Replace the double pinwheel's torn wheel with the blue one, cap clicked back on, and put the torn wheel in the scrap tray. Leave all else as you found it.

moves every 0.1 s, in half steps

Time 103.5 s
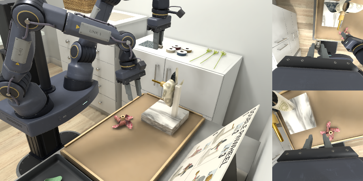C531 R500622431517598491424507436036e419538418 L524582471501600500439500421019e468535525

R471518484528508526500
R471516486528506524500
R471516484530506526500
R471514486528506526500
R471514484528506526500
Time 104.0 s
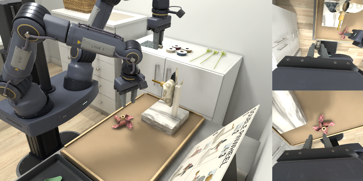C531 R493626427493598516419504442036e423544409 L524582471501600500439500421019e468535525

R471516486528508524500
R475520486524506522500
R481526490519504518500
R488524495511502511500
hold
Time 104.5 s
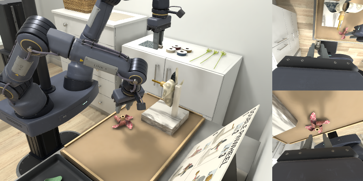C531 R488632424478591535416500446036e428551402 L524582470501600500439500421019e468535525

hold
hold
hold
hold
R500518500
R500534500
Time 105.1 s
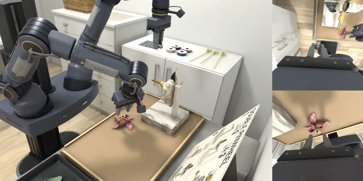C531 R488634424477591535416500446036e429552401 L524582471501600500439500421019e468535525

R500540500
R500532500500500498500
R498518500
hold
hold
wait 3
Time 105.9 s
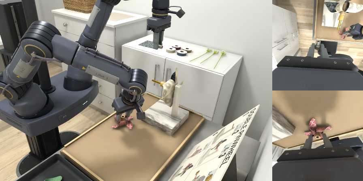C531 R488641424478591536416500446036e430554401 L524582471501600500439500421019e468535525

R500498502
hold
hold
hold
R498500500500500500464
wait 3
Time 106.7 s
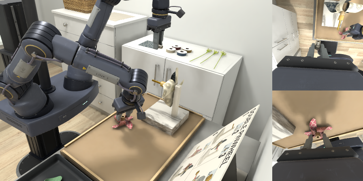C531 R489641424478591536416500446029e431554401 L524582471500600500439500421019e468535525

hold
hold
hold
hold
R498476504498500498500
R498456506494500496500
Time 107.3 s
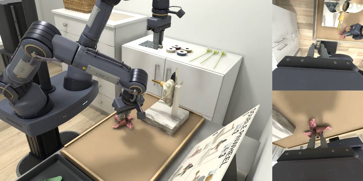C531 R489640424478591535416500446017e430553401 L524582471500600500439500421019e468535525

R495452514485496487500
R494464522476494478500
R494472528472494474500
R496476528472494474500e459458531
R496478526472494476500
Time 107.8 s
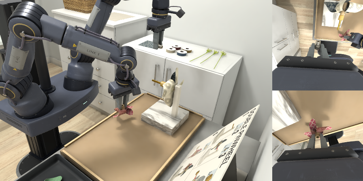C531 R488630429494599516419504442017e420542409 L524582471500600500439500421019e468535525

R498478524472494476500
R500476524472492474500
R504476524472492474500
R508476525472494474500
R510478525472494474500
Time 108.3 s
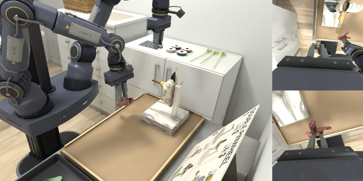C531 R489625436517598491424507436017e411534418 L524582471500600500439500421019e468535525

R514476525470494474500
R516476523470494474500
R520476522472494474500
R520476522472492474500
R522474522472492476500
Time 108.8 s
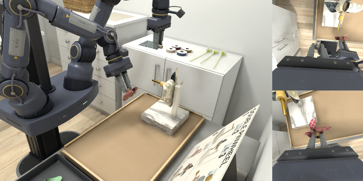C531 R494619442540586469430507429017e408531430 L524582471500600500439500421019e468535525

R524474522470494474500
R528474522470494474500
R528474524472494474500
R528474522472494474500
R528474522472492474500
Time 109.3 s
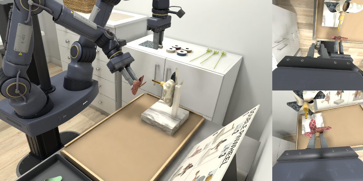C531 R501612448560564452435504424017e409531444 L524582471500600500439500421019e468535525

R530472522470492474500
R531474516472494476500
R532482503481496482500
R529490488493498491500
R517496487
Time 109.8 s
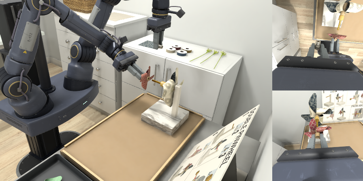C531 R510607450572543445439500421017e412534454 L524582471500600500439500421019e468535525

R504498494
hold
hold
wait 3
R502500494498500498500
R509500489498502498500
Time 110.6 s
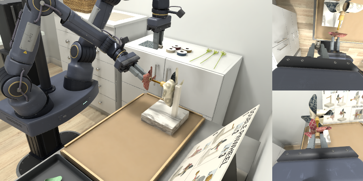C531 R511608449572542445439500420017e413534454 L524582471500600500439500421019e468535525

R513500485
R515500485
R520500481
R524498478
R526498476
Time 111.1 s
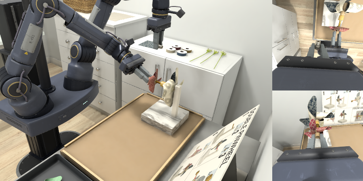C531 R517608444572542444439500421017e416536453 L524582471500600500439500421019e468535525

R524498478
R520498481
R513498487
R507498492
hold
